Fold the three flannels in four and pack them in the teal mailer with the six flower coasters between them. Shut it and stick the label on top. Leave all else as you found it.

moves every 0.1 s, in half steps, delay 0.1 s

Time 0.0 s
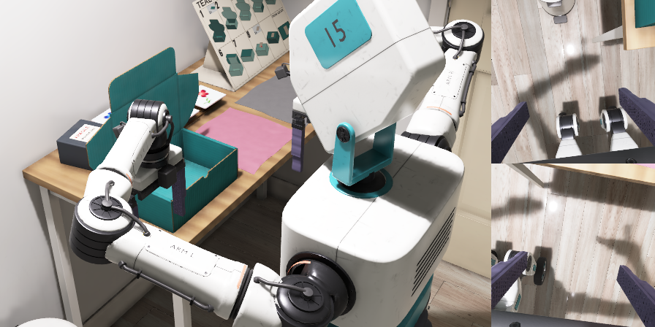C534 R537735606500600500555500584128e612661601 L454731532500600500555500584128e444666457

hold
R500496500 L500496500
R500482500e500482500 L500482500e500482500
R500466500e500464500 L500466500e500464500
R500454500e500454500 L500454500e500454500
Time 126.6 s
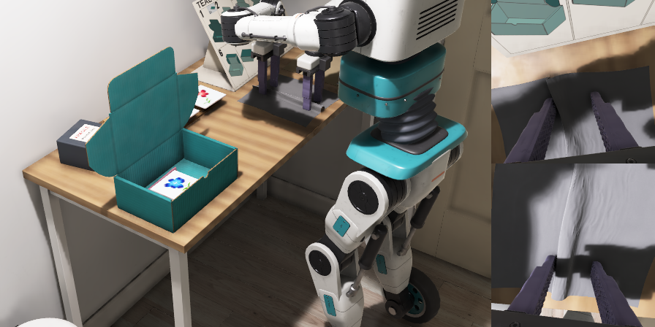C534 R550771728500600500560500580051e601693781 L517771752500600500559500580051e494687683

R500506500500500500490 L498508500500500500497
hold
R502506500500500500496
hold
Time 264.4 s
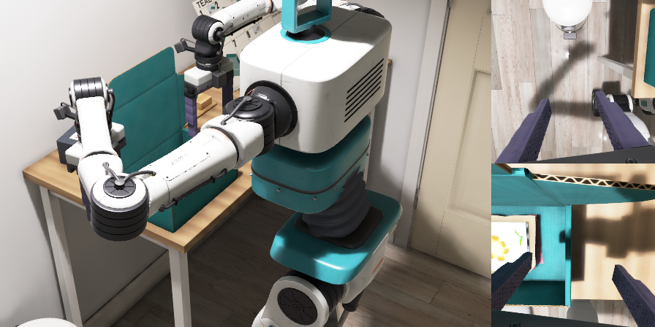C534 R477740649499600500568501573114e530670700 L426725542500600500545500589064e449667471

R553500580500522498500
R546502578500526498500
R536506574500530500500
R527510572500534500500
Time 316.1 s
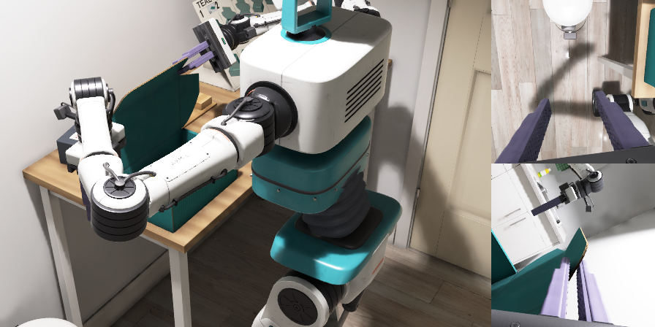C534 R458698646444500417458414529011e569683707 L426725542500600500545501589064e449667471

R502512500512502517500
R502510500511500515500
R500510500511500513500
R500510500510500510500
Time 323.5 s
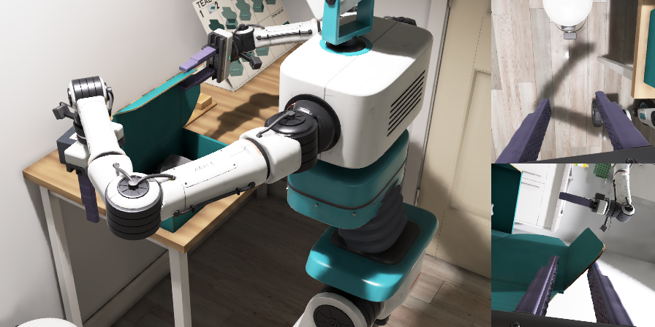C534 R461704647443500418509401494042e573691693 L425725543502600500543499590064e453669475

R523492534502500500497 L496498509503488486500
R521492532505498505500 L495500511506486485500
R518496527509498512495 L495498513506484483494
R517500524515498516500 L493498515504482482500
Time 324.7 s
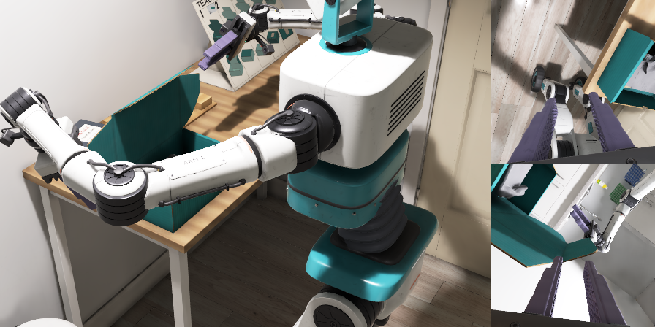C534 R473702665447508416541415466031e577688694 L421723553543588522498477597042e446673488

R507512522521496523497 L489494522506476473497
R507512524521496523500 L487494522508476473500
R507512522522496521500 L486494524508476473497
R504512519522496521500 L487494528506476475500
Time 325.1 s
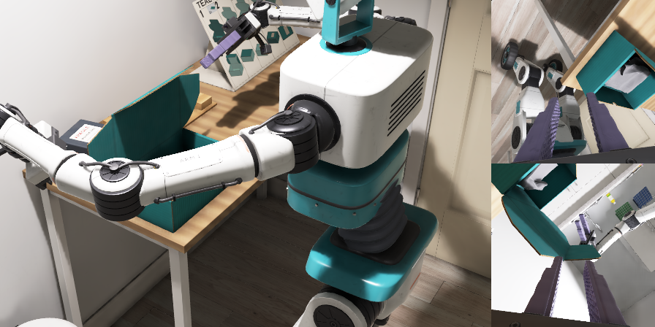C534 R474705671448512416556431455031e576689694 L418722557554576535475474593036e444675494

R500514516521496523500 L486494534506476475500
R495516511521494523500 L486496536508476473500
R492518506522496521500e490498500 L486496536508476473496
R491518504520496521500e492498498 L484494535506478475500
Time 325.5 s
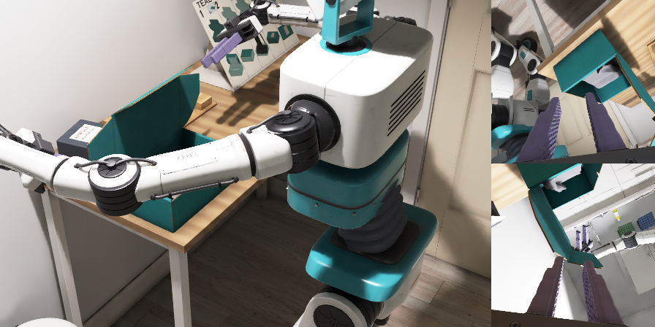C534 R474708674448516416567447448028e574689693 L415721564560564548456476587036e443678500

R493518503520496521500 L486494536505478477500
R491518502520496521500 L486496536505478477500
R491516504518498521500 L485496531507480477497
R493516504516498518500 L485496529507480479500
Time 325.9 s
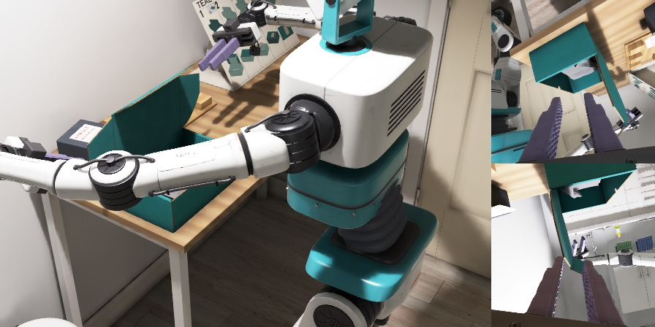C534 R472712674447521417577470444028e572690693 L412719572562548563437483576029e442681510

R493516504517496516500 L485496529505482481500
R493514503517496516500 L487496528505482481500
R493512503515498516500 L489496530506484483500
R495510503513498513500 L492498527506486485500
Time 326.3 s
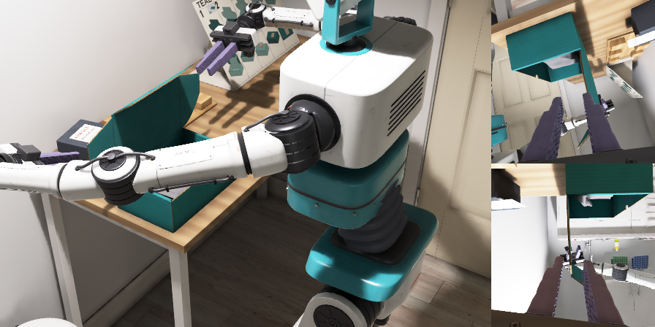C534 R471716675446524419581487443028e571691692 L409719579559535573425491565029e442684514

R495510503511498513500 L494496525504486484500
R495510503510498510500 L497496522503488486500
R496508501508498508500 L496498518502490490500
R498504501505500505500 L495498511501494494500
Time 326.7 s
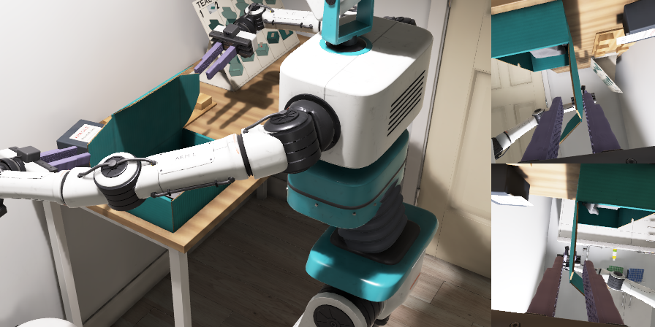C534 R470718676446526420583500444028e571692692 L408718584555527579418497558029e442687513

hold
R500500500 L500500500
hold
L500502500
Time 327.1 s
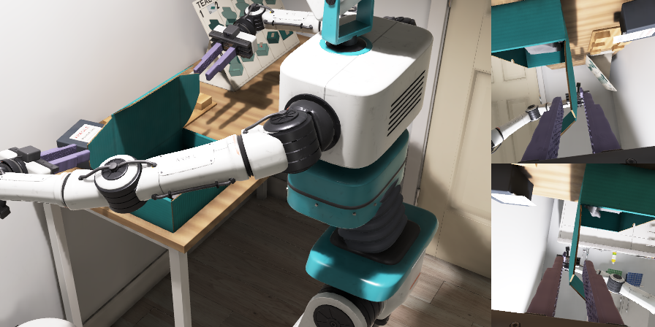C534 R469718676445526421582502443028e571692692 L407718585554526580417499556029e443687513

R496500493 L504502507
R491502486 L511504513500500500497
R487504478 L516504518501500502500
R483504476 L517504522
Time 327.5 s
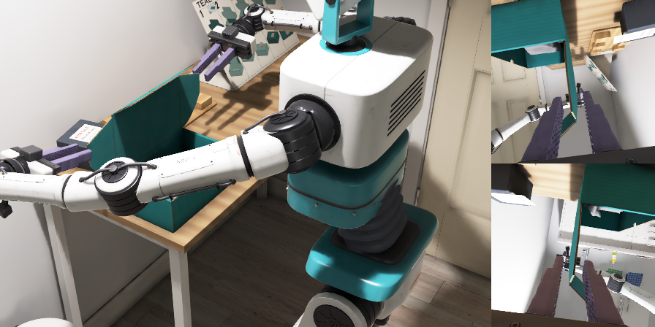C534 R468718674445526421582502443028e571692692 L408718586554526580417499556029e443688512

R483502476502498500500 L517504522
R483502476 L517504522
R487502478 L516504520
R490504483 L513502515502498500500
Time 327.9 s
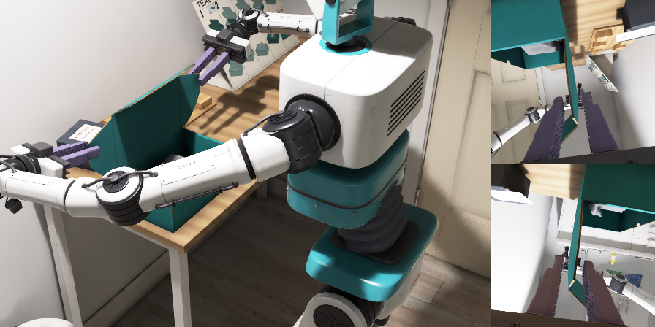C534 R464719668446526420583502444028e569693691 L413719592554526580418497556026e444691507

R494502490
L501502502500500500500
hold
R500500502500500500486 L502500500500500500488
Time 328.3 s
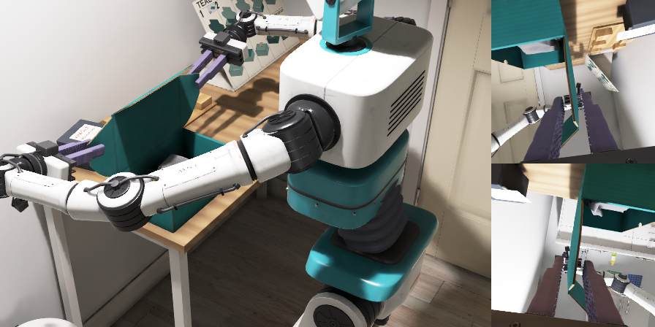C534 R463719667446526420583502444028e569693691 L414720593553526581417497556026e444691506

hold
L500500500
hold
hold
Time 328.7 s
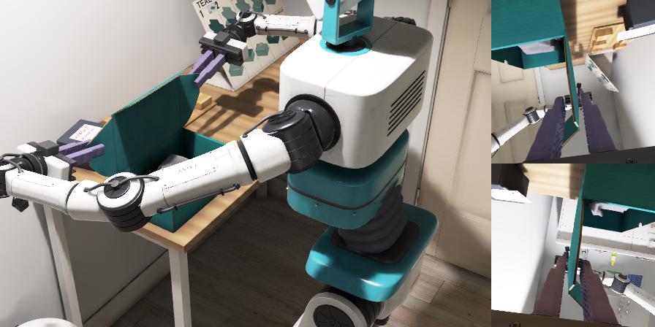C534 R463719667446526420583502444014e568693691 L414720593553526581417497556014e445691506

hold
R500500500500500502495 L500500500500500500494
hold
hold
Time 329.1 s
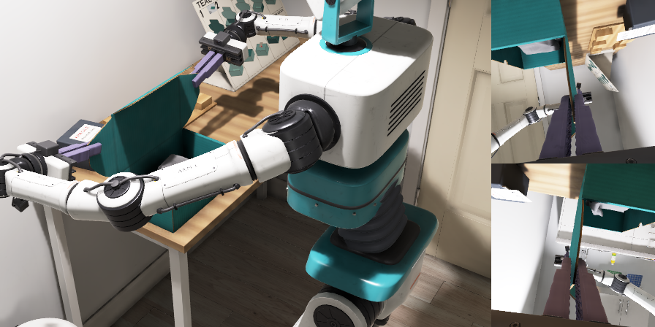C534 R463719667445526420583503444007e569694691 L414720593553526581417497556007e445691506

hold
R502502499500506500500 L500500498500494500500
R505502495500514500500 L502498499500488500500e509496453
R509500496500518500500 L505498495500482502500
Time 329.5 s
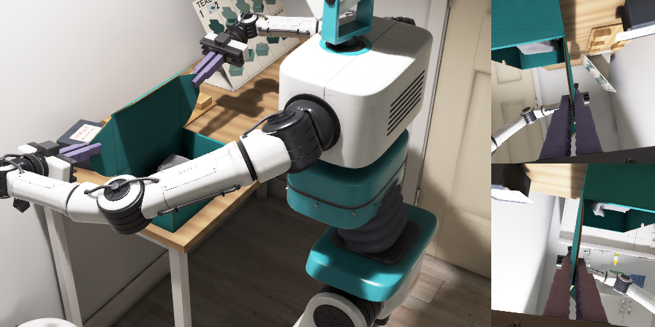C534 R463720667443526422581503442007e570694691 L414720593551526582415497553007e445692504

R507498497502522500500 L505498497501480502500
R503500497501524502500 L503500497501476502500
R503502497501526502500e559490503 L503500497501474502500
R505502497501528502500 L505500497501472502500
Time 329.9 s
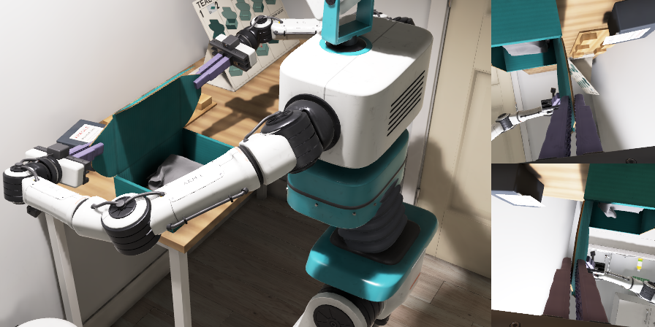C534 R465719666428526435568505427008e585693693 L415719593534526590407495536008e451690486

R505500497501530502497 L505500497502470500500
R507500496500528502500 L507500496502472500500
R508500494500526500500 L509500496502474500500
R506500493500524500508 L509500496500474500500
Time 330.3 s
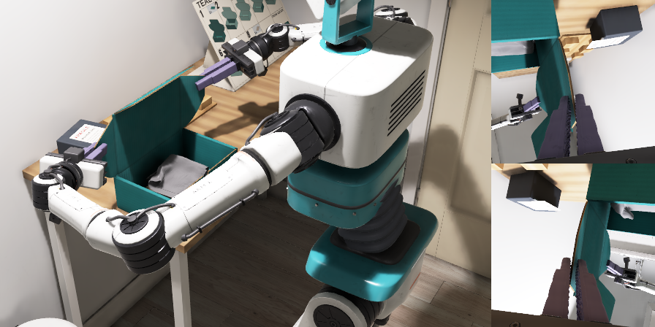C534 R466720664418525449553505416007e594691692 L417719592516525595402494518008e456689476

R505500497502526500500 L509500496500476500500
R505500497502526500500 L509500498500476500500
R505500495502526500500 L511500498500476500500
R505500489500524500500 L513498499500476500500
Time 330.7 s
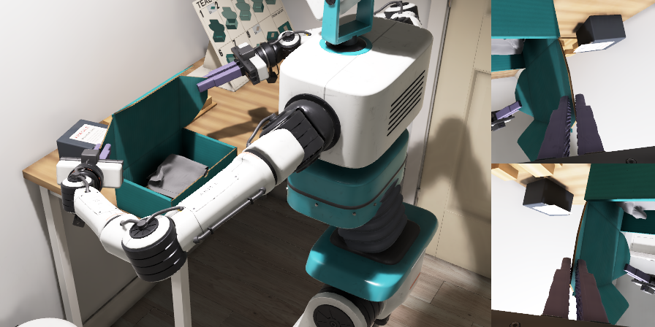C534 R467720663410526466537506407008e601687692 L419720591498525597400494500009e461685467

R505498487500524500500 L510498500500476500500
R503498488500524500500e483452512 L510498500500476500500
R504500491500524500500e482470508 L510500500500478500500
R505504489500522498500e480486506 L512500501500478500500
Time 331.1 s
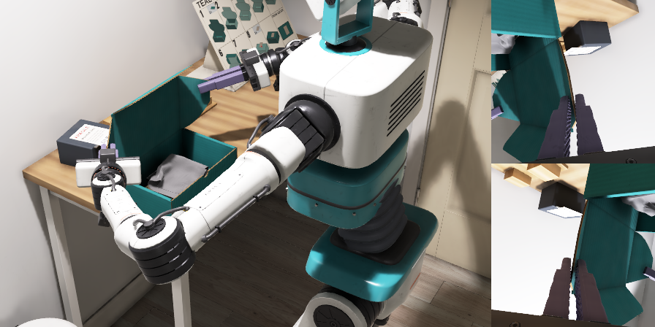C534 R468719661405525483519505402008e600678694 L421720591481526595402494481008e465681462

R502504490500522498500 L512500501500478500500
R502504490500522500500 L510500502500478500500
R503502488500520500500 L510500502500478500500
R500502490498518500500 L509500504502480500500
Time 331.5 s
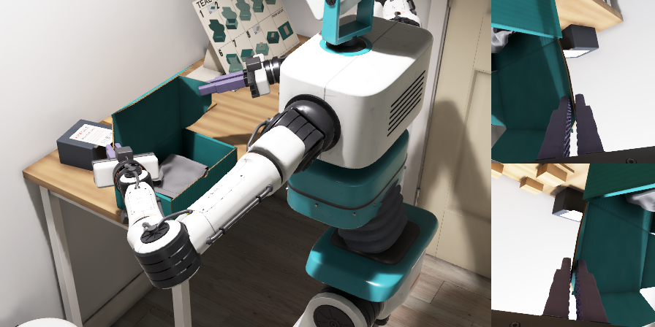C534 R469719658403525499502506400008e596677695 L424720591465526590406494465009e467682461

R500502490498518500500 L507500504502482500500e503526505
R500502492500516500500 L505500503500484500500e501524506
R500502492500514500500 L506500501500486500500
R499502494500512500500 L506500501500488500500
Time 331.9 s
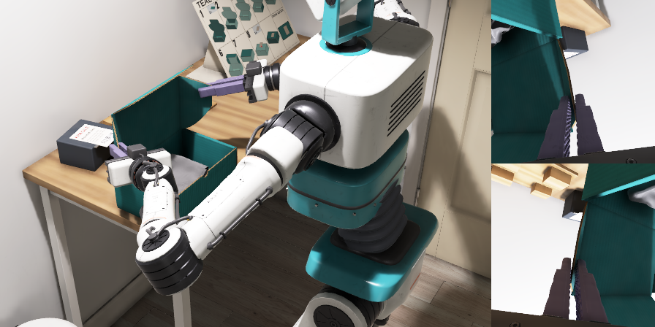C534 R469720656404525513488505401008e587680696 L426720592452525584412495452009e468687462

R501500494500510500500 L504500501500490500500
R500500498500506500500 L501500502
L501500502500498500500
hold
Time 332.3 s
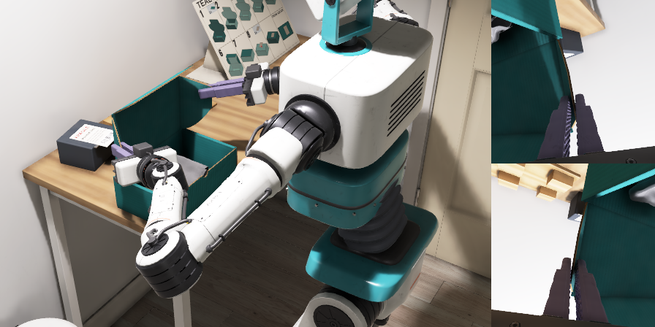C534 R469720656405526518483505402007e584681696 L426720592448525582415495448009e467689463

hold
R499500496 L503500503500500498500
R498500491498500500504 L507500506501500496503
R497500487496500499500 L510500509
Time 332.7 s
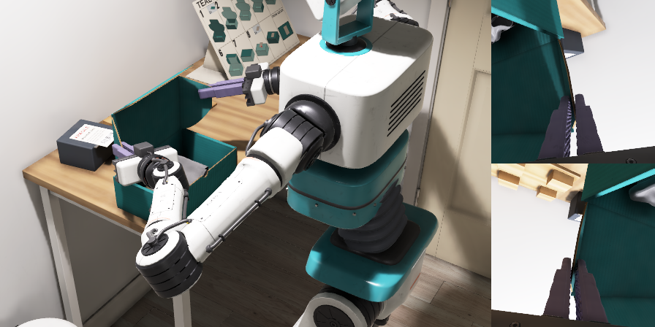C534 R469720655405526518483505402007e584681696 L427720592449526582415496448008e467689463

R497500485496500501507 L512500509502500499508
R497500485496500501500 L513500507503500497500
R498500483496500501511 L515500507503500495503
R498500483496498501500 L515498507503500495500
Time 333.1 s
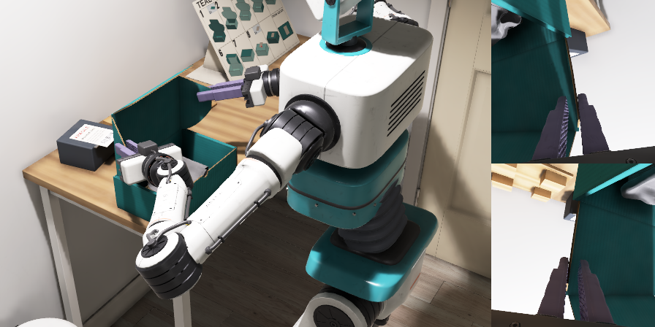C534 R469720652405526517483501401019e582683695 L429720594449526582415498448019e467691464

R497498487496498501503 L513500507503500495503
R497498487494498501500 L510500509503502495500
R497498485493498503504 L512500509503504495504
R495498485493496503500 L512500509503504495500
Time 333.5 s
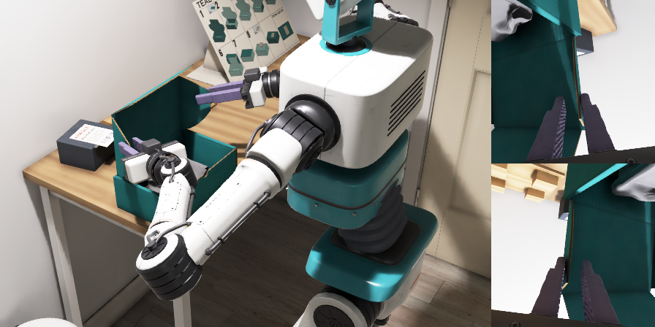C534 R468720649405526515484497401027e580684695 L432719595451526583414504449027e467693465

R495498485493496503500 L512500509505504495503
R495498485493496503503 L512500509505504495500
R495498485493496503505 L510500509505504495500
R495498487493496504500 L510498510505504495500
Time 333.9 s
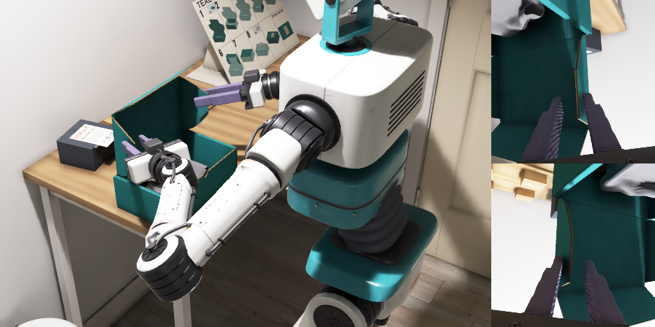C534 R467719646404525511487491401032e579685695 L435719597454524586413509451030e467694465

R494498488495496505500 L510498510505504495504
R496500489495496503500 L510498510505502495500
R496500489495498503503 L508498508505502497500
R496500489495498503500e492502498 L506498508505502497500
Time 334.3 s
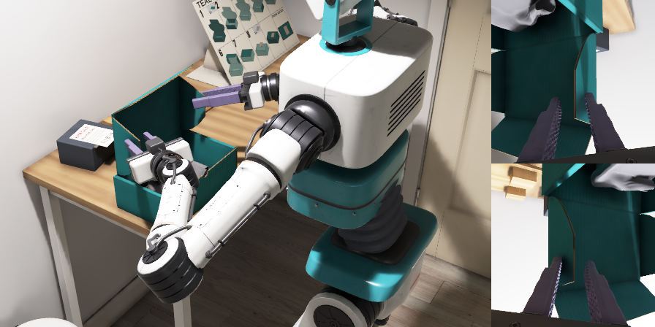C534 R467719644403523508489487401036e579686695 L436719599456523587413513453035e467695466

R494500490495498503500e494500501 L506498508505502497500
R496498491497498503500 L506498508504502499503
R496498493497498503500 L506498508504502499500
R495500495 L504498507504502499500
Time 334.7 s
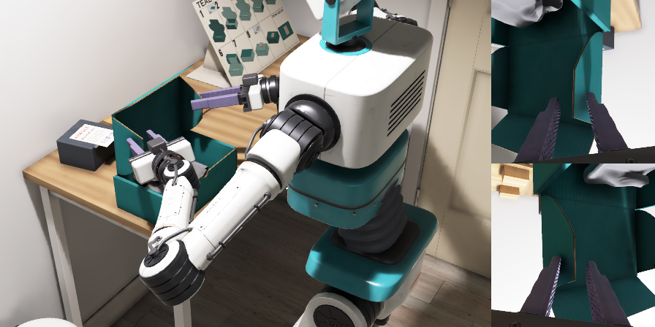C534 R466719642402520507490484402036e578687694 L438719601458521588412516454038e468697466

R497500495498498501503 L503500505504502499500
L501500502
hold
hold
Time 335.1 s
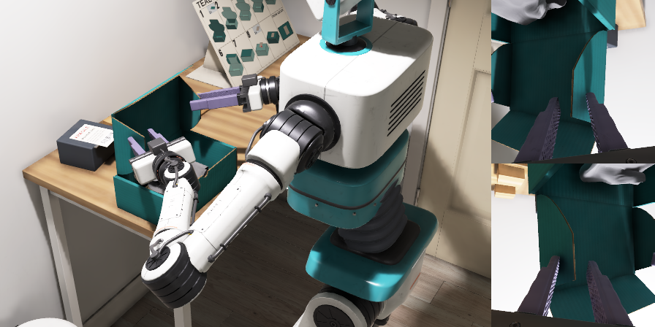C534 R465719641402520505491483402039e578687694 L438719601458519589412517455038e468699467

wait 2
R500502498500498502500 L504502499500502498500
R503504497 L507506496
R508506494500498502500 L510506494502502499500
R508506494500498502500 L510506494502502499500
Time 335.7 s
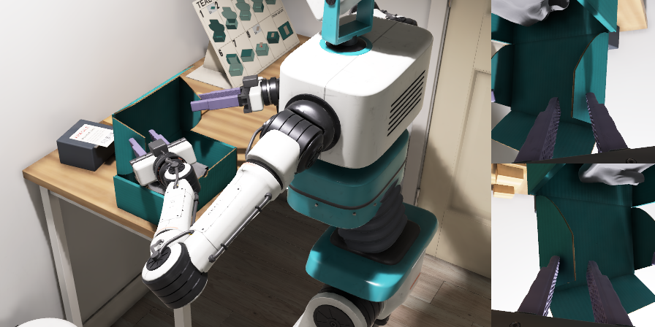C534 R466719641402518505492482402039e578688694 L439719601459519589412518456038e469698466

R508506494498496501500 L509506496502502499500
R510508492498496501500 L510506494502504499500
R510508492498496501500 L510508492502504499500
R510508492497496503500 L510508492504504499500
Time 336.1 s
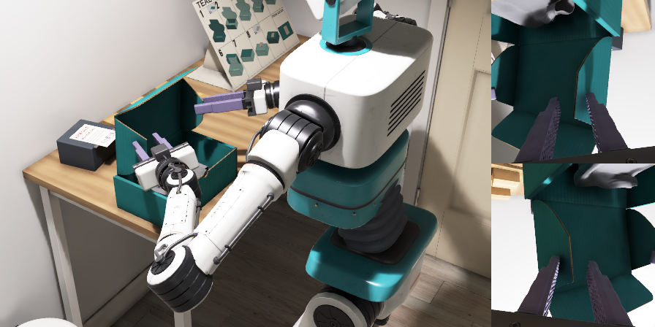C534 R468721639402517502495481402039e580689694 L441721599461518590411520458038e471699464

R512510493497496503500 L512510494504504499500
R512512491497496503500 L512512493504504499500
R512510491497496503500 L512510493504504499500
R512512493497496503500 L512512493503504497503
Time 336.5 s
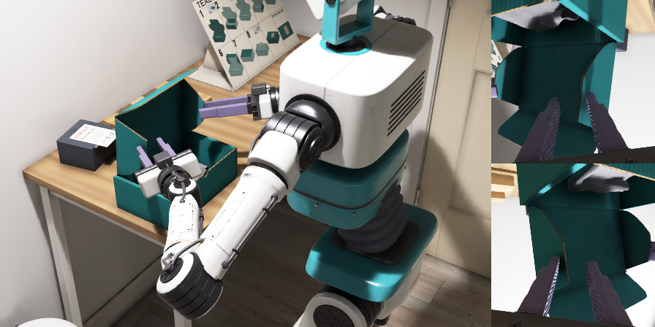C534 R471723638401515499498479402039e583691693 L444723598464515592410522461038e475700462

R512512493497494503500 L514512493505506497500
R510514492498494501500 L514514493504506499500
R510514492498494501500 L512514493504506499500
R512516493497494503503 L510516492504506499500
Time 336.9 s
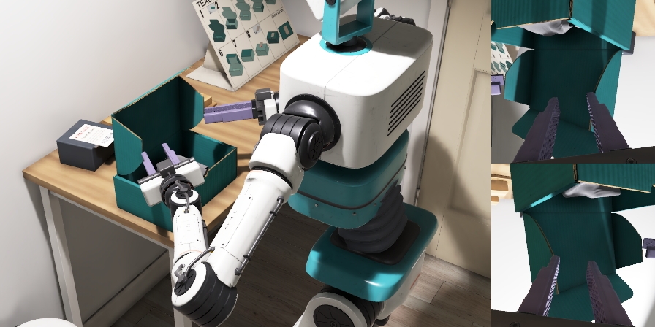C534 R474726635401512494503477403039e587693693 L447726596469512594409524467041e483705460

R512516494497496503500 L510516492504504499500
R512516494497494503500 L510516492502504499500
R510516494497494503500 L508516492502506499500
R510518494497494503500 L508516494504506499500
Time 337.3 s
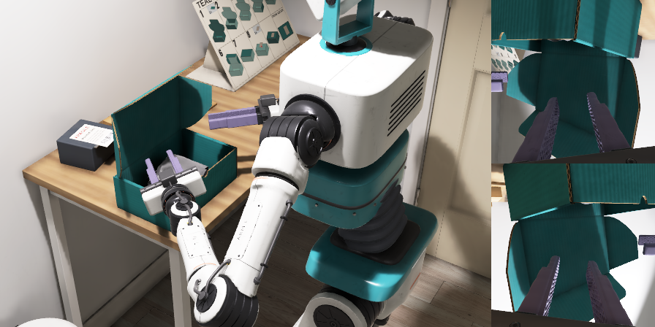C534 R476730634401509490508475404042e590694692 L449730594473510596408526471041e491711459

R508516494497494503500 L508518494504506499500
R509516496498494501500 L508516494504506499500
R507516496498496501500 L508516494
R507518496498496501500 L507516496502504499500
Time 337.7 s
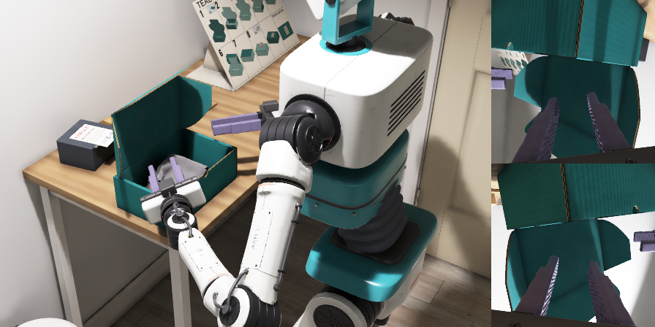C534 R478733633401507486512473404042e591695691 L450733593476508597407528475041e499716460

R507516496497494503500 L507516496504506499500
R505514497499494504500 L505514495504506499500
R505514497500496502500 L505514497
R505514497500496502500 L503512497502504500500
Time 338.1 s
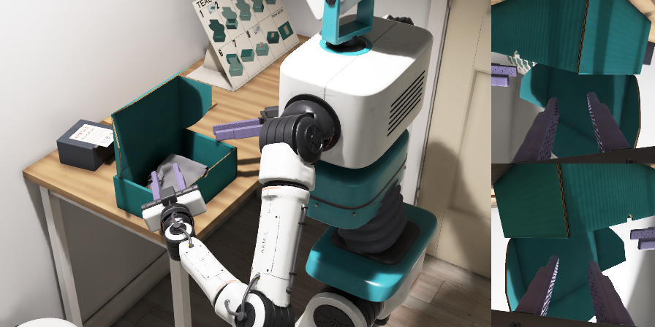C534 R479737632402505482516472405042e592697691 L452736592480505598406529479041e505721463

R505512497498496501500 L503512497502504500500
R502510499498496501500 L502510499502504499503
R502508499e493496503 L502508499
R502508499500498500500e493496503 L502508499500502500500
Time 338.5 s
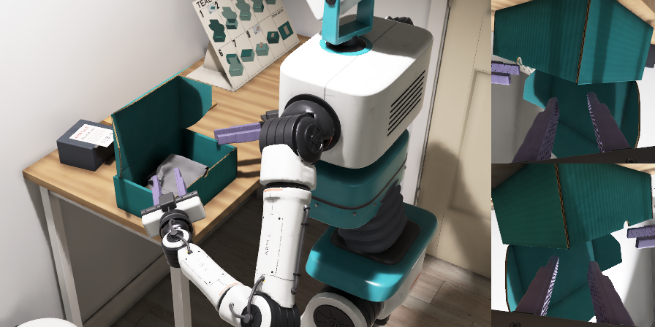C534 R480739632402504479519471406042e592697691 L453739591483504598406529483041e507723465

L500506498500502500500
hold
hold
hold
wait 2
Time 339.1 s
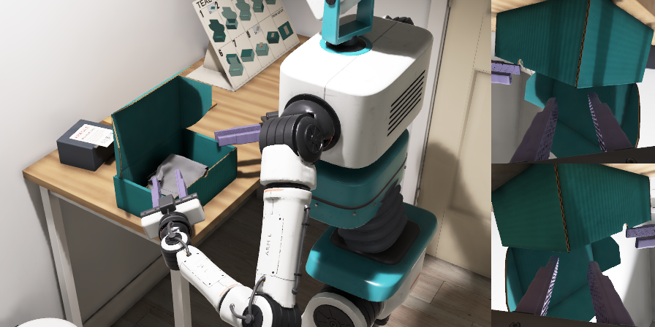C534 R480739632402504479520471406042e591697691 L453739591484504599406529483044e508724465

R503498507505498497500 L495494495499502504500
R506494512510496494503 L490490490500502508500
R509490516512494493500 L487486487501504513500
R510488517514492491500 L485484484501504515500
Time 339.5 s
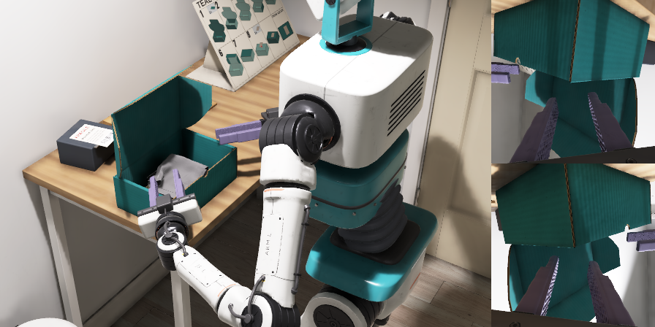C534 R481738634403508476521476405042e595693692 L451737589485503599404524485044e507723464

R510488521517492488500 L480480479501504515500
R511488523518492486500 L479480477500506516503
R513486525520492486500 L479478477500506518500
R514486528522492487500 L477476476500506518504
